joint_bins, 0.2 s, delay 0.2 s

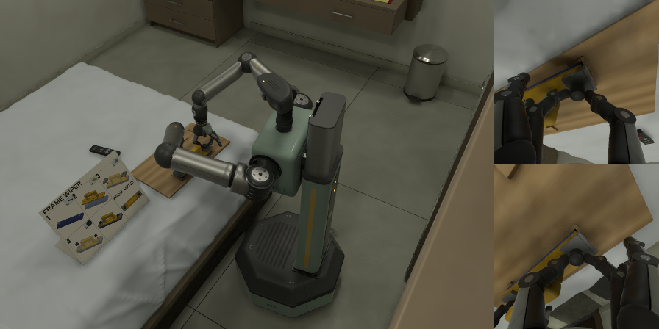R joints 105 32 -117 98 -69 10 -65, 544 -187 67, 0 0 -100, -77 -64 0, 20, tips 0 -20 145, 23 78 145, 0 17 146, -23 77 145. L joints 105 14 -118 91 -53 7 33, 587 4 70, 16 -17 -97, 72 69 0, 20, tips 0 21 145, 23 -77 145, 0 -17 146, -23 -78 146. Torso joints 450. Base. Camera -367 1257 1648, 30 -63 -72, -92 -39 -3

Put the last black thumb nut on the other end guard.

128 128 128 128 128 128 128 10 128 125 129 128 128 128 128 132 130 128 128 128 128 128 128 128 128 128 128 11 128 129 128 128 128 128 128 127 129 128 128 128 128 128 128 128
